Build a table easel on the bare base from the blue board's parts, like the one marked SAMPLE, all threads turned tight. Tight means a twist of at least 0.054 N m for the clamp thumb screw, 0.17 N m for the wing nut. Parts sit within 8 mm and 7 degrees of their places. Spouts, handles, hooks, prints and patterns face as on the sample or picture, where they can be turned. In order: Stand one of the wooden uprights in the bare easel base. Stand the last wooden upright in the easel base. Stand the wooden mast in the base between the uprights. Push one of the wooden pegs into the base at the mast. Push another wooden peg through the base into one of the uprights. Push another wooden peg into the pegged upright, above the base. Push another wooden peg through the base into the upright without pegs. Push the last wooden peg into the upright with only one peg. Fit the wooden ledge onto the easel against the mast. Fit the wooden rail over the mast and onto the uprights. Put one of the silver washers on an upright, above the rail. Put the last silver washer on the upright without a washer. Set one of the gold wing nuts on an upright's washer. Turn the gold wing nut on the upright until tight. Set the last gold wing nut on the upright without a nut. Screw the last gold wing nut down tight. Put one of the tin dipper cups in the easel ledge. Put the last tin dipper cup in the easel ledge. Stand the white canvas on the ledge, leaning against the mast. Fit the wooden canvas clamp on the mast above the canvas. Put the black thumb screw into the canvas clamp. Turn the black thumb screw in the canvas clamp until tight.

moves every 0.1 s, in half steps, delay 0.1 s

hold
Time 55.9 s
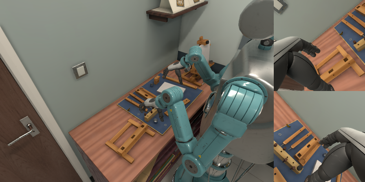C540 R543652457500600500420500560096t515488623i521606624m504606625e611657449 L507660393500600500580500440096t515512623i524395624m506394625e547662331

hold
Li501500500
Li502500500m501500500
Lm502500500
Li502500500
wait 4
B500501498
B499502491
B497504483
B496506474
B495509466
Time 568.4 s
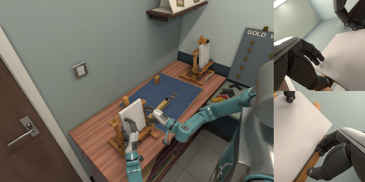C540 R501677407441556558462418542040t515519625i524575626m507574626e594686416 L471665381448491585454586481040t515481624i524426625m506425625e499649279

L504506502t503497500
R500502498 L504502502
hold
Ri501501500
hold
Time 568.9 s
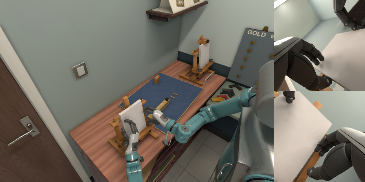C540 R501678407441556558462417541040t515519625i524575626m507574626e594687415 L472667381448491585454587481040t515481624i524426625m506425625e499650279

Ri501500500
Ri501500500 L502500502
R500500500i501500500 L502500500
R502500504i500500499 L500500498
R506500506e505496514 L498498496t503497500
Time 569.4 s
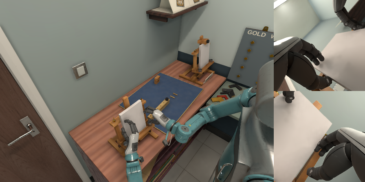C540 R501678407441556558462417541040t515519625i524575625m507574626e594687415 L471667381448491585454587481039t515480624i524426625m506425625e499650279

R516498499 L503496486
R525494488 L513494475t501499501e497488478
R533494478i500500501 L522492467t498502500
R536492472 L530490464
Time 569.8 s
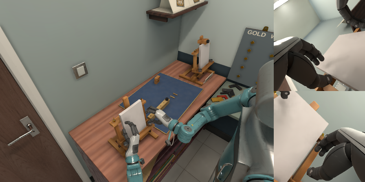C540 R505677405441556558462417541040t515519625i524575625m507574626e596687417 L473666377448491585454587481037t518478624i524426625m506425625e499649277

R531492474 L526494470
R521496483 L517496479
R510498493 L507498490t499501500
hold
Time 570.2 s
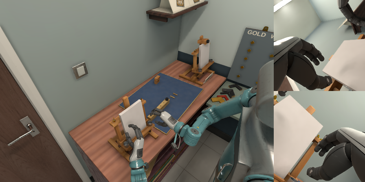C540 R511676401441556558461417541040t515519625i524575626m507574626e598689415 L478665372448491585454587481039t516480624i524426625m506425625e499647270

L500500500
R500500500
hold
hold
hold
L500502502
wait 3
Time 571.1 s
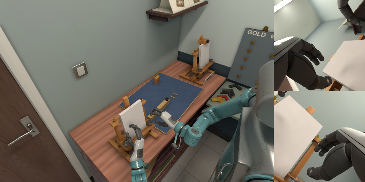C540 R511676401441556558461417541040t515519625i524575626m507574626e598689415 L478665372448491585454587481040t515481624i524426625m506425625e499647269

Rt500498500i499502500m499499499
Rt500491501i497511502m498486491
Rt500479501i495521501m498474475
Rt500473499i494524499m500472457
Rt500477497i496520496m499483461
Ri497513497m500494477
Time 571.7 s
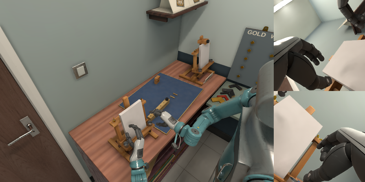C540 R511676401441556558461417541055t515501626i521593627m505549602e598689415 L478665372448491585454587481040t515481624i524426625m506425625e499647269

Ri497506498m501498492
Rm501500495
hold
R502500502t501508501i499498500 L500500498
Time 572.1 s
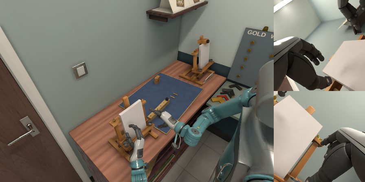C540 R511676401441556558461417541070t515488623i516604624m506543577e598689415 L478665372448491585454587481040t515481624i524426625m506425625e499647269

R507500514500500502500t500514502i499494501 L504502492498498494500
R514498531498500504500t500517501i499490500 L507506486497496490500
R528498558494502506500t500507501i500491500e539492548 L505504490498496492500
R541498582492504508500t500505500e556486565 L502502496
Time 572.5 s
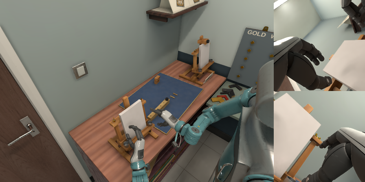C540 R513676404440556557463417541055t515500624i515596627m506544575e600689417 L478666370447494585457588479040t515481624i524426625m506425625e500647267

R550498593492508508500t500503500i500503499e566484564
R556498595490512507500t500514500i500495501m500500498e569486554
R563500590486520505500t500501500i500499500m500500499e565488540 L500500500
R569502586484526501500t500499500i500497500e556488531
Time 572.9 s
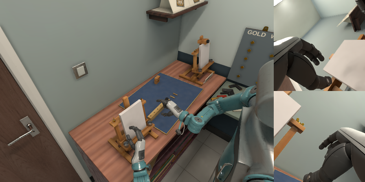C540 R523676422440556557469418548046t515507625i515592626m506544574e613686430 L479666369446495584459588478040t515481624i524426625m506425625e500647266

R571504584484528499500m500500501e552486527
R571506584484528499500i500498500e552482527
R571506584484530501500t501513499i501489500m500500499e552480525
R571504584484530501500t500500499i500500499m500500501e553478521
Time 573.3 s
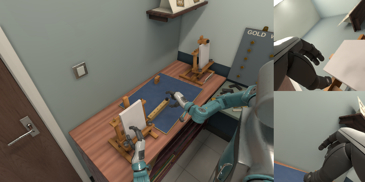C540 R538677441451563560481425563045t515507625i515589626m506544574e626682437 L479666369446495584459588478040t515481624i524426625m506425625e500647266

R571504584482528499500t500506500i500495500m500500499e557488509
R571504584482528499500t499493500i499505499m500500501
R571506586484530499500
R571504586484530499500t500495500
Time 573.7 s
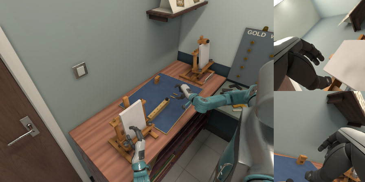C540 R554678459463571560495434575038t515511624i515584626m506544574e638679440 L479666369446495584459588478040t515481624i524426625m506425625e500647266

R571504586484528499500e549460521
R571504584484528499500e547456521
R571504586484528499500e543458515
R571504586484530499500e541462512
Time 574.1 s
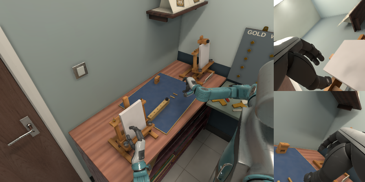C540 R570679477476578558511443582044t515507624i515587625m506544574e649670444 L479666369446495584459588478040t515481624i524426625m506425625e500647266

R571504586484530499500e537464510
R571504586484528499500
R569504584484528499500
R565504576486526499500
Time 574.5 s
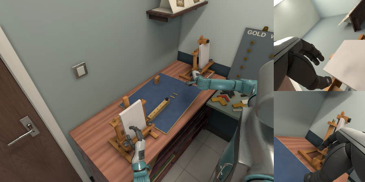C540 R585681495487585551528454584044t515507624i515587625m506544574e657663446 L479666369446495584459588479040t515481624i524426625m506425625e500647266

R549504557488520499500e510486503
R532502538494512500500e506488504
R515500519498506500500
hold
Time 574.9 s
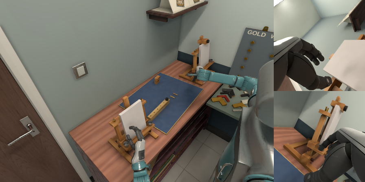C540 R596681507494589545541461583044t515507624i515587625m506544574e659660447 L479666370446495584459588478040t515481624i524426625m506425625e500647266

hold
hold
B504500504
B515499514
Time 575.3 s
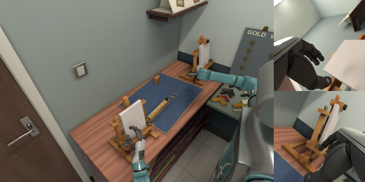C540 R597681508495589545541461582044t515507624i515587625m506544574e659660447 L479666369446495584459588478040t515481624i524426625m506425625e500647266

R498500500 B530498529
B543497542
B552497551
B556497554
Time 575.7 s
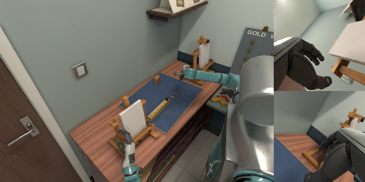C540 R567681513490589544533461586044t515507624i515587625m506544574e640660456 L462666363438495578461588474040t515481624i524426625m506425625e495647263

B554497552
B547498546
B535498535
B521499520
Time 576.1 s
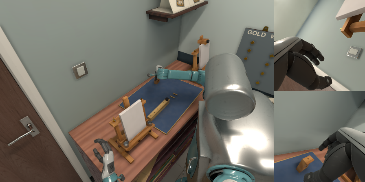C540 R519682515484589542519461590044t515507624i515587625m506544574e598660470 L438666351427496568466589469040t515481624i524426625m506425625e486647257

hold
hold
hold
hold
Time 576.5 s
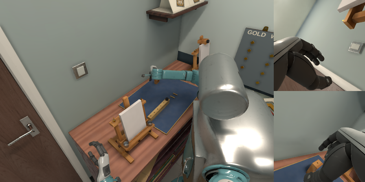C540 R513681514483589542518461590044t515507624i515587625m506544574e589659472 L436666349426495567466588468040t515481624i524426625m506425625e484647255

hold
hold
hold
R502504508498502500500 L502500498
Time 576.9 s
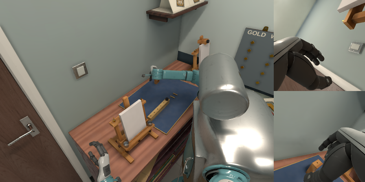C540 R513681514483589542518461590044t515507624i515587625m506544574e589660472 L436666349426495567466588468040t515481624i524426625m506425625e484647255

R507510518494506498500 L504502494498498498500
R514518531488514499500
R519526543482520497500
R521532553478522497500 L500500500
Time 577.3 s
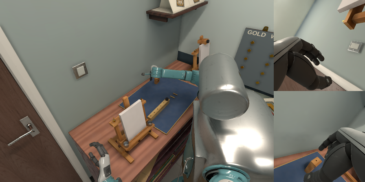C540 R515684519487592537524467591044t515507624i515587625m506544574e588660472 L436666348425497566467588467040t515481624i524426625m506425625e484647254

R524534559476524497500
R526534561476524497500
R526534559478524495500
R526534561478524495500
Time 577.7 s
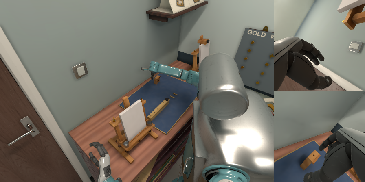C540 R520692531494597522539482590044t515507624i515587625m506544574e582661472 L436666348425497566467588467040t515481624i524426625m506425625e484647254

R526534561478524495500
R525532557480524497500
R523528551482522497500
R516522537486516497500
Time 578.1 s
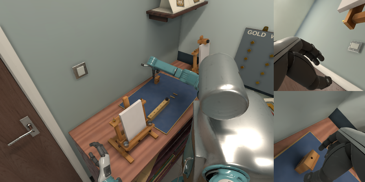C540 R526699542499600506554496584044t515507624i515587625m506544574e572660473 L436666348425497566467588467040t515481624i524426625m506425625e484647254

R509514523492510498500
R505506512
hold
hold
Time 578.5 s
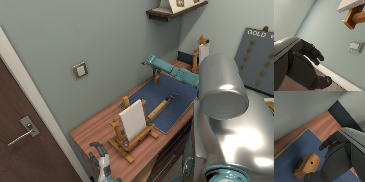C540 R528701546500600500559500580044t515507624i515587625m506544574e564657473 L436666348425497566467588467040t515481624i524426625m506425625e484647254

hold
R500506500
R502514500
R502528500
R500538500
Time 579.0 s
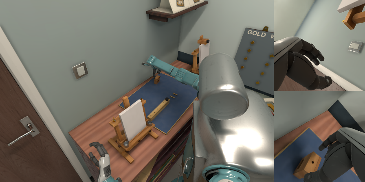C540 R528703546500600500559500580044t515507624i515587625m506544574e564658472 L436666348425497566467588467040t515481624i524426625m506425625e484647254

R500538500
R500532500500498500500
R500526500
R500522500
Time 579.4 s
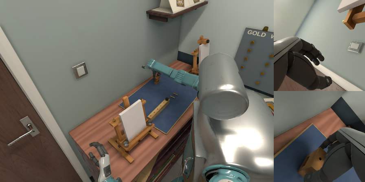C540 R528711546500600500559500581044t515507624i515587625m506544574e563660471 L436666348425497566467588467040t515481624i524426625m506425625e484647254

R500514500
R500508500
R500508500
L500500502
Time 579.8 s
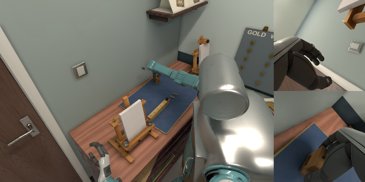C540 R528713546500600501559499581044t515507624i515587625m506544574e562661471 L436666348425496566467588467040t515481624i524426625m506425625e484647254

R500508498
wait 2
R500500500
R500492500
R500474500
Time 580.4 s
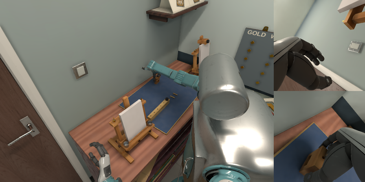C540 R528713546500600501559499581044t515507624i515587625m506544574e562661471 L436666348425496566467588467040t515481624i524426625m506425625e484647254

R502456500
R502450500
R500456500
R498466502
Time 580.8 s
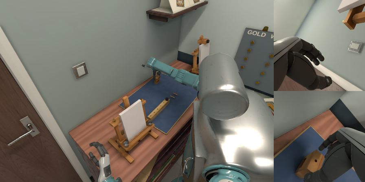C540 R528705546500600500559500581044t515507624i515587625m506544574e564659472 L436666348425496566467588467040t515481624i524426625m506425625e484647254

R500478500
R500490500
hold
hold
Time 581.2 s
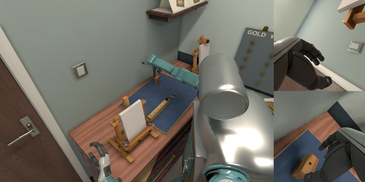C540 R528700546500600500559500581044t515507624i515587625m506544574e564657473 L436666348425496566467588467040t515481624i524426625m506425625e484647254

hold
R500506500
R500514500
R500528498e500504500
R500538498
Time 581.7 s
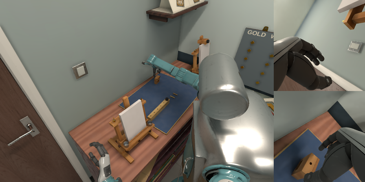C540 R528701546500600500559500581044t515507624i515587625m506544574e564658473 L436666348425497566467588467040t515481624i524426625m506425625e484647254

R500540500
R500540500
R500530500
R500520498
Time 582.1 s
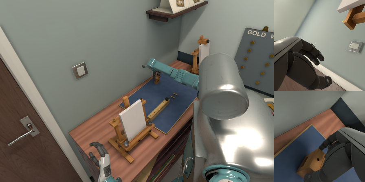C540 R528710546500600500559500581044t515507624i515587625m506544574e563659472 L436666348425497566467588467040t515481624i524426625m506425625e484647254

R500510500
hold
hold
hold
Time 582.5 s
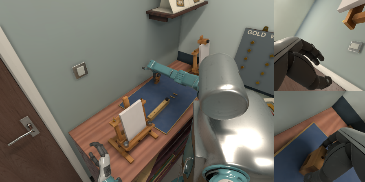C540 R528712546500600500559500581044t515507624i515587625m506544574e563660471 L436666348425497566467588467040t515481624i524426625m506425625e484647254

hold
hold
R502500500
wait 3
Rt500506500i500494500
hold
Ri500493500
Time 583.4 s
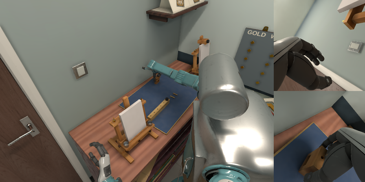C540 R528712546500600500559500581043t515507624i515586625m506544574e563660471 L436666348425497566467588467040t515481624i524426625m506425625e484647254

Rt500504500i500494500
Rt500503500i500495500
Rt500498500i500500501
Rt501506500i501493500m500500499
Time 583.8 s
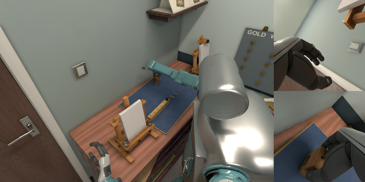C540 R528712546500600500559500581035t515511624i515580625m506544574e563660471 L436666348425497566467588467040t515481624i524426625m506425625e484647254

Rt501515498i501485498m500500497
Rt501522497i502479496
Rm500500497
Rt501523496i502478495m500500497
Rm500500497
Rm500500497
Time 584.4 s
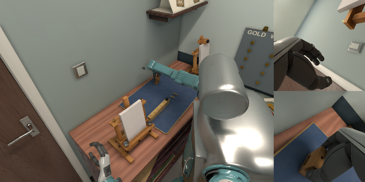C540 R528712546500600500559500581032t515514624i514577625m506544570e563660471 L436666348425497566467588467040t515481624i524426625m506425625e484647254

R500498500i503478496m500500497
hold
R500494500m500500497
R500488500
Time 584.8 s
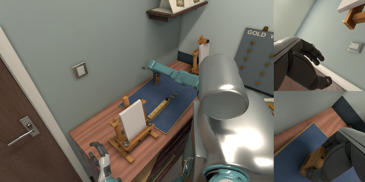C540 R528712546500600500559500581032t515514624i514577625m506544567e563660471 L436666348425497566467588467040t515481624i524426625m506425625e484647254

R500474500t501522496m500500497
R500456500
R500440498502500502500
R498428494504500506500m500501499
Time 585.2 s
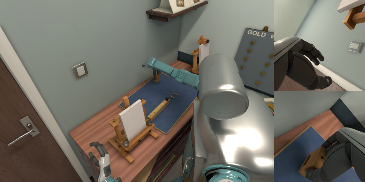C540 R528705546500600501559500581032t515514624i515577625m506544564e564659472 L436666348425497566467588467040t515481624i524426625m506425625e484647254

R495420488509498515500
R493408482513496523500
R493400478518494529500
R491398477520494531500
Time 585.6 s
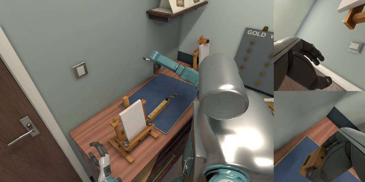C540 R526687544487599509557500582032t515514624i515577625m506545563e573656474 L436666348425496566467588467040t515481624i524426625m506425625e484647254

R489402477520496531500e544492501
R489406479518496529500
R493422484516496525500
R495446488509496517500
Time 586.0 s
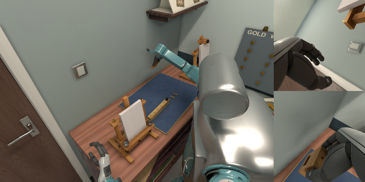C540 R523666539466591522554500584032t515514624i515577625m506545563e583655475 L436666348425496566467588467040t515481624i524426625m506425625e484646254

R496470494505498510500
R498488498
hold
hold
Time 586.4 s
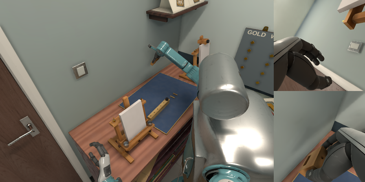C540 R523661538459588524553501585032t515514624i515577625m506545563e584656474 L436666348425497566467588467040t515481624i524426625m506425625e484647254

R500500500
B499501500
B499504499
B499511496
B498520493
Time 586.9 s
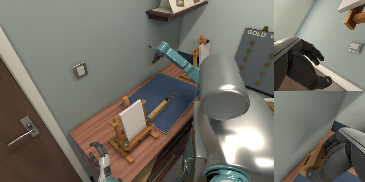C540 R523661537460588524553501585032t515514624i515577625m506545563e584656473 L436666348425497566467588467040t515481624i524426625m506425625e484646254

B497529491
B496537489
B495544487
B494550485
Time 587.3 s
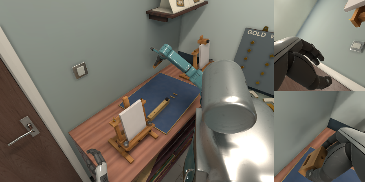C540 R527661525460588525555501583032t515514624i515577625m506545563e586656461 L435666338427497568466588468040t515481624i524426625m506425625e480646244

B494555483
B494559482
B494563480
B494566479
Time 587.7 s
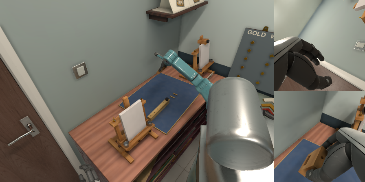C540 R533661503462588528560501580032t515514624i515577625m506545563e589656437 L431666321431497572464588470040t515481624i524426625m506425625e472647226

B493568479
B493569479
B493569479
B493567479
